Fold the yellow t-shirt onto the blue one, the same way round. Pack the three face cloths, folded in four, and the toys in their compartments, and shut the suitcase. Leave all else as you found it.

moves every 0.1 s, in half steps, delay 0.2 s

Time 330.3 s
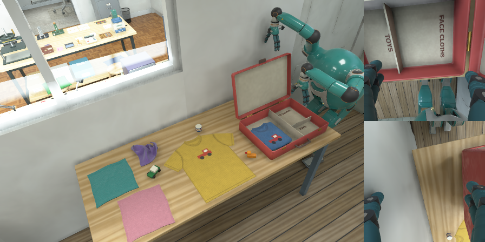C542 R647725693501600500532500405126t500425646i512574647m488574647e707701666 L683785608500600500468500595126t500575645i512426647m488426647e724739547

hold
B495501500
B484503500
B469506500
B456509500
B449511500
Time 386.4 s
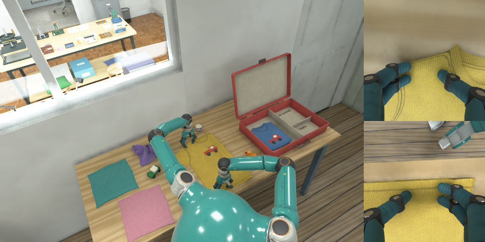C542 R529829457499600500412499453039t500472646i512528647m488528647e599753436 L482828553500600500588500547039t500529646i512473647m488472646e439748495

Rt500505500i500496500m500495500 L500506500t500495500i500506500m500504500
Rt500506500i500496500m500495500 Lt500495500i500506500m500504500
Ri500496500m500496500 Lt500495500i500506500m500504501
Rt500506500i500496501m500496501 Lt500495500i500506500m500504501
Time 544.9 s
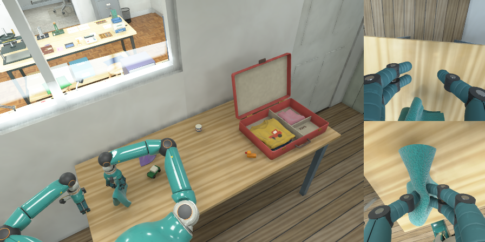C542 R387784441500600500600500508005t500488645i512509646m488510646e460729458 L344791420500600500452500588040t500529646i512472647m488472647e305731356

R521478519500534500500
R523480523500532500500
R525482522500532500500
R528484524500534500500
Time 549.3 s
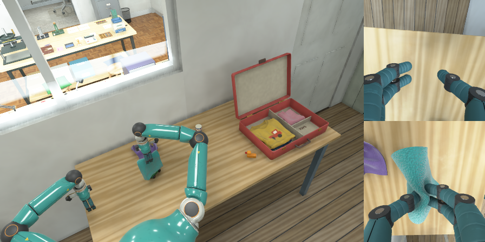C542 R426771474500600500548500412004t500488644i512508646m488510646e499724461 L351791423500600500452500588040t500529646i512472647m488472647e313731359

B499483500
B499482500
B499481500
B499480500
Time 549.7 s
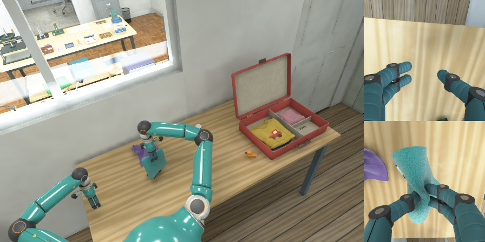C542 R432771477500600500548500412004t500488644i512508646m488510646e505724464 L357791426500600500452500588040t500529646i512472647m488472647e319731362

B499479500
B499477500
B499476500
B499475500
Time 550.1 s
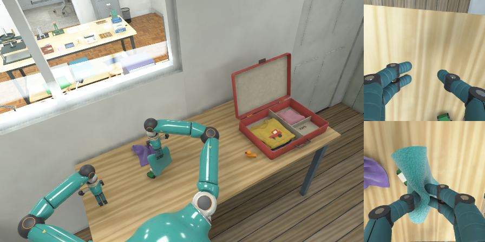C542 R440771481500600500548500412004t500488644i512508646m488510646e513724468 L365791430500600500452500588040t500529646i512472647m488472647e327731366

B499474500
B499474500
B499473500
B499472500
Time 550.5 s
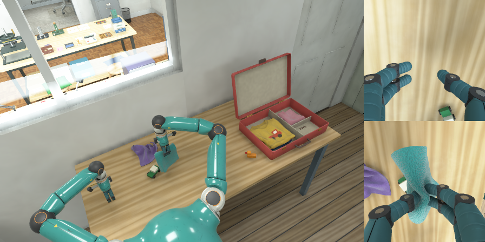C542 R450771486500600500548500412004t500488644i512508646m488510646e523724473 L375791435500600500452500588040t500529646i512472647m488472647e337731371

B498470500
B498470500
B498469500
B499468500
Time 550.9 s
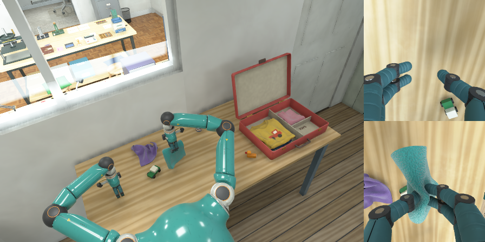C542 R461771491500600500548500412004t500488644i512508646m488510646e534724478 L386791441500600500452500588040t500529646i512472647m488472647e348731376

B499468500
B498467500
B498466500
B498465500
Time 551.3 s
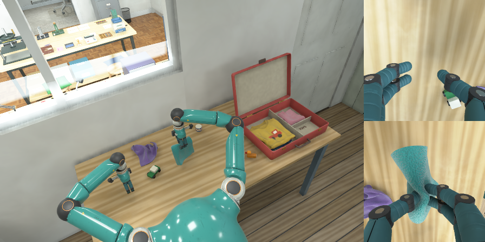C542 R474771498500600500548500412004t500488644i512508646m488510646e547724485 L399791447500600500452500588040t500529646i512472647m488472647e361731383

B498465500
B499464500
B499463500
B498463500
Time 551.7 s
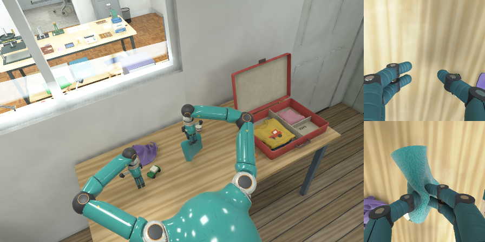C542 R488771504500600500548500412004t500488644i512508646m488510646e561724491 L413791453500600500452500588040t500529646i512472647m488472647e375731389

B498463500
B498462500
B498462500
B498461500
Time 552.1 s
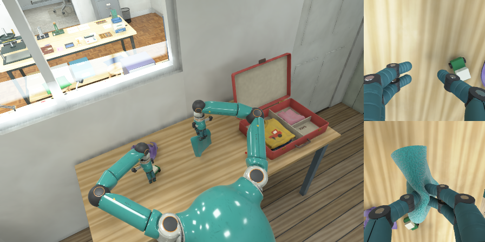C542 R505771512500600500548500412004t500488644i512508646m488510646e580724500 L430791462500600500452500588040t500529646i512472647m488472647e393731399

B498461500
B498460500
B498460500
B498460500
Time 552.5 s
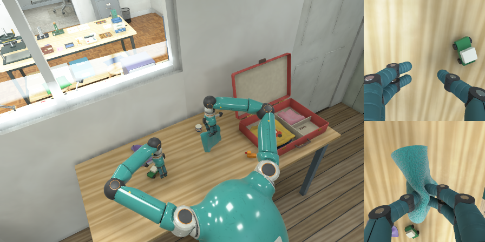C542 R518771519500600500548500412004t500488644i512508646m488510646e591724506 L443791468500600500452500588040t500529646i512472647m488472647e405731404

B498460500
B498460500
B498460500
B498460500
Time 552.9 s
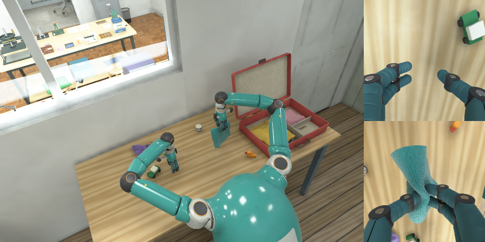C542 R535771527500600500548500412004t500488644i512508646m488510646e608724514 L460791476500600500452500588040t500529646i512472647m488472647e421731412

B498460500
B498460500
B498459500
B498459500
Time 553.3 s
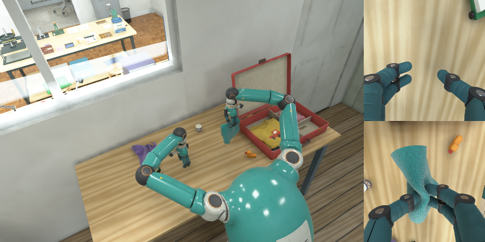C542 R551771535500600500548500412004t500488644i512508646m488510646e624724522 L476791484500600500452500588040t500529646i512472647m488472647e437731420

B498460500
B498460500
B498460500
B498460500
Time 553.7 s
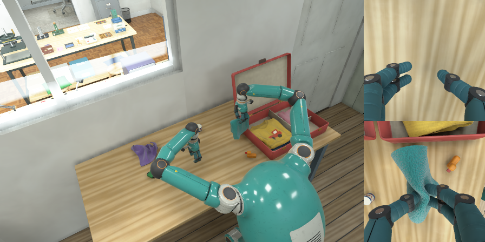C542 R569771544500600500548500412004t500488644i512508646m488510646e644724532 L494791493500600500452500588040t500529646i512472647m488472647e458731430

B498460500
B498461500
B498462500
B499462500
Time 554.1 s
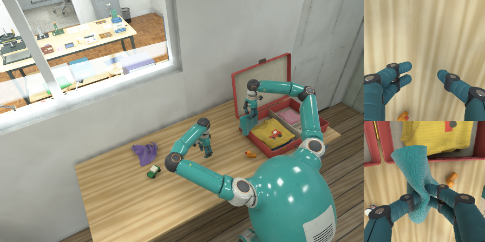C542 R583771551500600500548500412004t500488644i512508646m488510646e656724538 L508791500500600500452500588040t500529646i512472647m488472647e470731436

B499462500
B498462500
B498463500
B498463500
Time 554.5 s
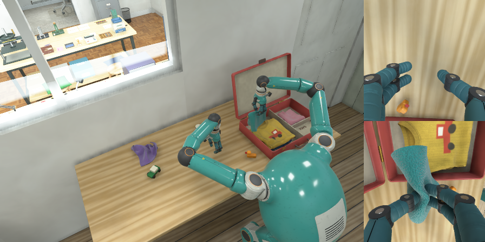C542 R598771558500600500548500412004t500488644i512508646m488510646e671724545 L523791507500600500452500588040t500529646i512472647m488472647e485731443

B498464500
B498465500
B498465500
B498465500
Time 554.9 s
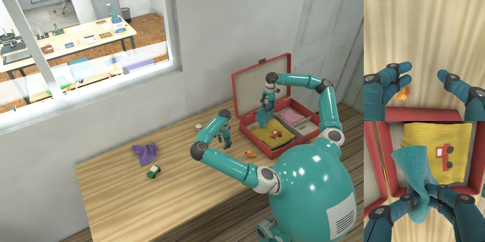C542 R615771566500600500548500412004t500488644i512508646m488510646e690724554 L540791515500600500452500588040t500529646i512472647m488472647e504731452

B499466500
B499468500
B498468500
B498469500
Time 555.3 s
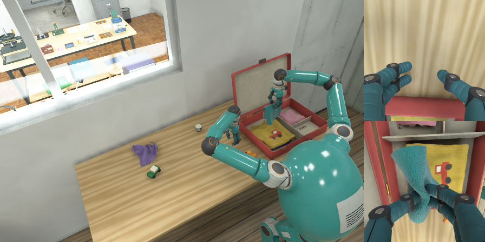C542 R627771572500600500548500412004t500488644i512508646m488510646e700724559 L552791521500600500452500588040t500529646i512472647m488472647e514731457

B499470500
B499470500
B499471500
B498472500
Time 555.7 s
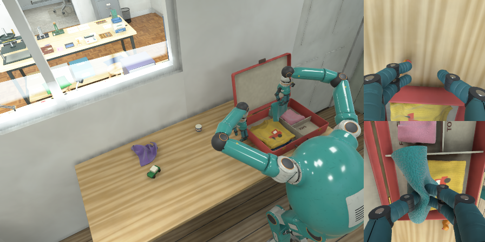C542 R640771578500600500548500412004t500488644i512508646m488510646e713724565 L565791527500600500452500588040t500529646i512472647m488472647e526731463

B498473500
B499474500
B499476500
B499477500
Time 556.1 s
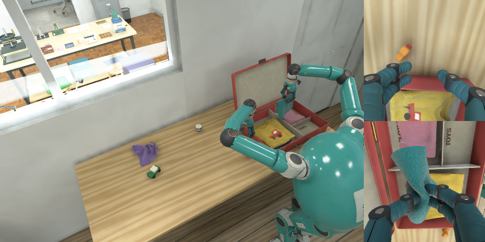C542 R651771584500600500548500412004t500488644i512508646m488510646e724724571 L576791533500600500452500588040t500529646i512472647m488472647e538731469

B499477500
B499478500
B499479499
B499480499
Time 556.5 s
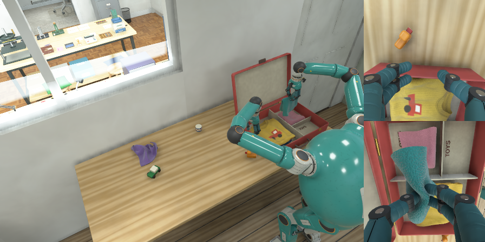C542 R660771588500600500548500412004t500488644i512508646m488510646e734724576 L585791538500600500452500588040t500529646i512472647m488472647e547731474

B499482500
B499483501
B499484500
B499485500
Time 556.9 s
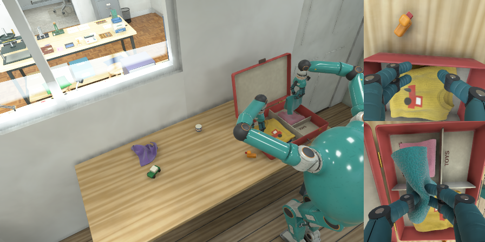C542 R669771592500600500547500412004t500488644i512508646m488510646e742724579 L594791542500600500452500588040t500529646i512472647m488472647e555731478

B499486500
B500487500
B500488500
B499490500
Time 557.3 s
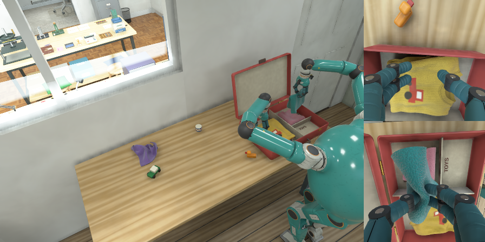C542 R675771595500600500547500412004t500488644i512508646m488510646e748724582 L600791545500600500452500588040t500529646i512472647m488472647e562731481

B499491500
B500492500
B500493500
B500495500
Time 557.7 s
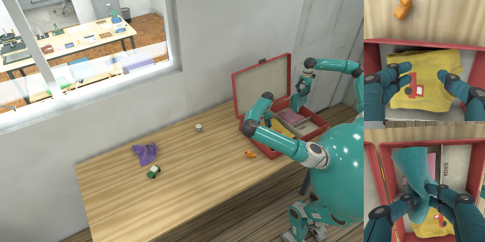C542 R679771597500600500547500412004t500488644i512508646m488510646e752724584 L604791547500600500452500588040t500529646i512472647m488472647e566731483

B500496500
B500497500
hold
hold
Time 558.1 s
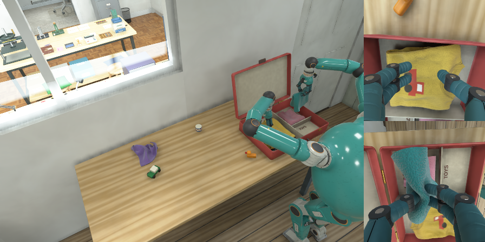C542 R681771599500600500547500412004t500488644i512508646m488510646e755724586 L606791548500600500452500588040t500529646i512472647m488472647e568731484

hold
hold
hold
hold
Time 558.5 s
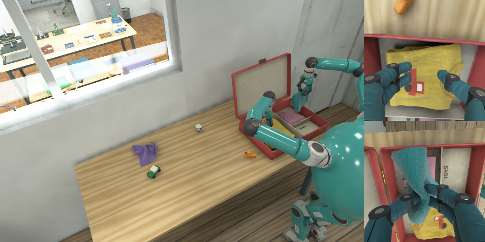C542 R682771599500600500547500412004t500488644i512508646m488510646e755724586 L606791548500600500452500588040t500529646i512472647m488472647e568731484

hold
hold
hold
hold
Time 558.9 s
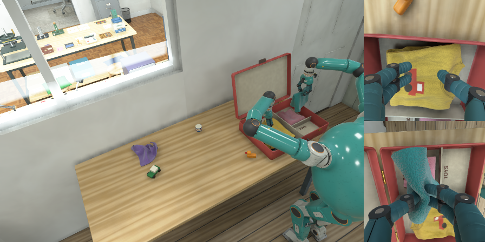C542 R682771599500600500547500412004t500488644i512508646m488510646e755724586 L607791548500600500452500588040t500529646i512472647m488472647e568731484

hold
hold
hold
hold
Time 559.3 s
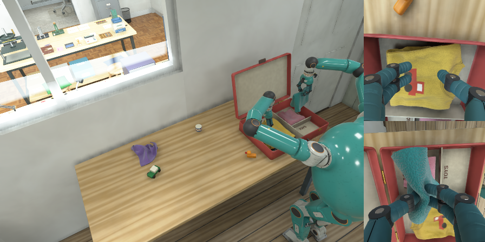C542 R682771599500600500547500412004t500488644i512508646m488510646e755724586 L607791548500600500452500588040t500529646i512472647m488472647e568731484

hold
hold
hold
hold
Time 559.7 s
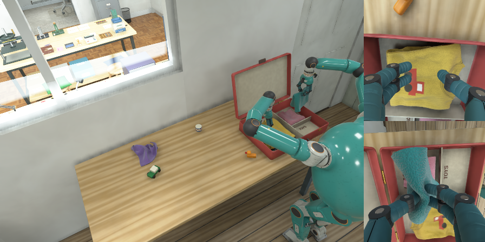C542 R682771599500600500547500412004t500488644i512508646m488510646e755724586 L607791548500600500452500588040t500529646i512472647m488472647e568731484

hold
hold
hold
hold
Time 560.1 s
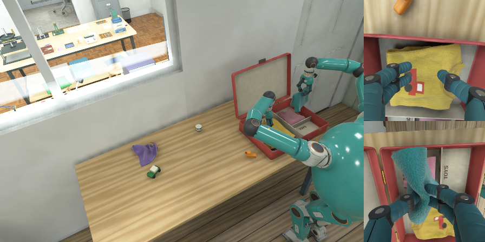C542 R682771599500600500547500412004t500488644i512508646m488510646e755724586 L607791548500600500452500588040t500529646i512472647m488472647e568731484

hold
hold
hold
R487504511
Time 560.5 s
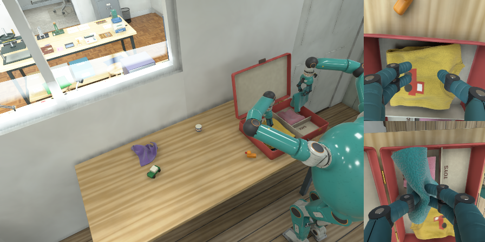C542 R682771599500600500547500412004t500488644i512508646m488510646e755724586 L607791548500600500452500588040t500529646i512472647m488472647e568731484

R475508524
R472510526
R474512526
R475512524
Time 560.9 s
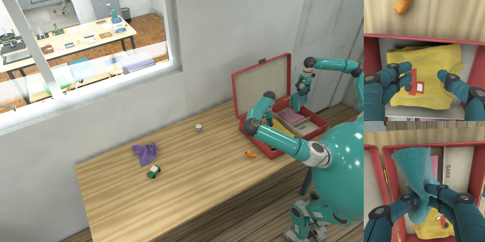C542 R678772602500600500547500412004t500488644i512508646m488510646e750725587 L607791548500600500452500588040t500529646i512472647m488472647e568731484

R477514521
R477516521
R479518521
R481518517502500500500
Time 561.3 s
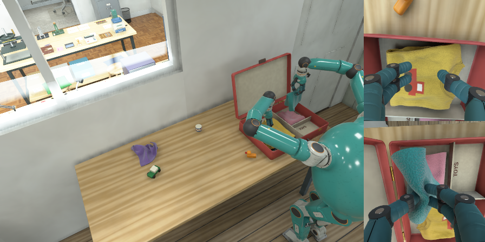C542 R673774606500600500547500412004t500488644i512508646m488510646e745726588 L607791548500600500452500588040t500529646i512472647m488472647e568731484

R485520517
R487520515
R491522515500500500500
R491522513
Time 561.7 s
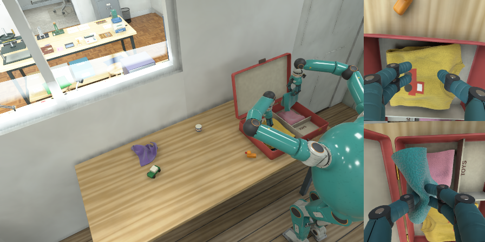C542 R669779611500600500548500412004t500488644i512508646m488510646e740729589 L607791548500600500452500588040t500529646i512472647m488472647e568731484

R493524512
R495526512
R497530510
R497532508
